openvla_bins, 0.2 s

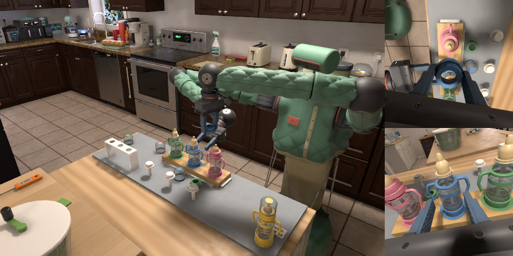R 40 76 1204, -60 60 -52, -77 -27 57, 53. L 67 -1 1072, 1 89 45, -79 28 -54, 47. Base. Camera 721, -1 -89 -45

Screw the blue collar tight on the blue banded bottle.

128 128 128 128 128 128 122 102 116 142 128 108 116 97 128 128 128
